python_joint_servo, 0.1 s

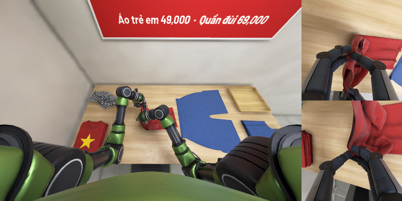R joints -31 -7 124 44 -82 113, 382 67 975, 20 27 -94, 19 -95 -23, 0, tips 0 -6 145, 12 5 147, -12 3 147. L joints -8 6 113 40 -96 116, 511 83 972, 13 -5 -99, 13 -99 7, 0, tips 0 3 140, 12 -9 145, -12 -6 144. Torso joints 686. Base. Head 0 57. Camera 102 0 1678, 54 0 -84, 0 -100 0
right.servo_j([-0.538, -0.128, 2.162, 0.765, -1.424, 1.980])
right.gripper.move(0.000)
right.move_thumb(0.000, -0.006, 0.145)
right.move_index(0.012, 0.005, 0.147)
right.move_middle(-0.012, 0.003, 0.147)
left.servo_j([-0.144, 0.106, 1.965, 0.699, -1.672, 2.023])
left.gripper.move(0.000)
left.move_thumb(0.000, 0.003, 0.140)
left.move_index(0.012, -0.009, 0.145)
left.move_middle(-0.012, -0.006, 0.144)
torso.move(0.686)
base.move(0.000, 0.000, 0.000)
head.move(0.000, 1.001)

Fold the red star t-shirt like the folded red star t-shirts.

right.servo_j([-0.661, -0.081, 2.055, 0.673, -1.337, 2.049])
right.move_thumb(0.000, 0.026, 0.124)
right.move_index(0.012, -0.022, 0.132)
right.move_middle(-0.012, -0.022, 0.132)
left.servo_j([-0.032, 0.074, 1.916, 0.779, -1.683, 1.925])
left.move_thumb(0.000, -0.015, 0.130)
left.move_index(0.012, 0.012, 0.134)
left.move_middle(-0.012, 0.011, 0.135)
